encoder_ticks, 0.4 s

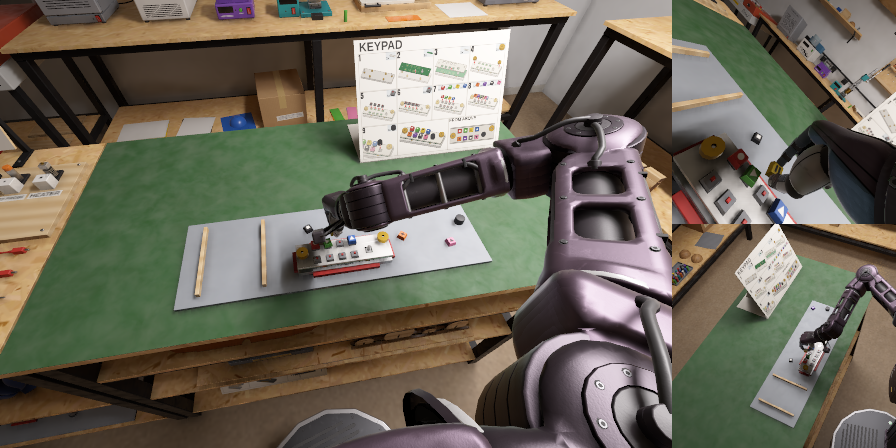R joints 87 59 -111 127 31 -65 88, 466 -179 71, 5 0 -100, 100 -2 5, 5, tips 12 26 105, 13 50 106, 5 38 54, -8 35 48, -18 34 44. Torso joints 722. Base. Head -24 52. Camera 119 -33 557, 57 -25 -78, -40 -92 0
3034,2714,782,3488,2402,1311,3052,5,12,26,105,13,50,106,5,38,54,-8,35,48,-18,34,44,722,0,0,2048,1779,2635

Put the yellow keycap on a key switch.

2992,2690,796,3532,2372,1153,3209,0,13,36,102,15,41,103,5,37,54,-8,35,48,-18,34,44,722,0,0,2048,1781,2635
